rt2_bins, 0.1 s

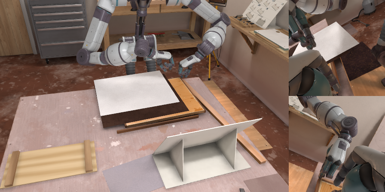R 390 80 891, -6 32 -95, 14 94 31, 2, tips 21 42 153, 24 74 155, 9 54 93. L 364 215 804, -7 -3 -100, -7 100 -3, 0, tips 21 -42 153, 24 -70 154, 9 -54 93. Base. Camera 1754 -424 1678, -79 20 -57, 24 97 2

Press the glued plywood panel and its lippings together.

0 128 128 128 128 128 128 250 128 128 128 128 128 128 128 128 128 128 127 128 128 128 128 251 128 128 128 128 127 128 128 128 128 128 128 128
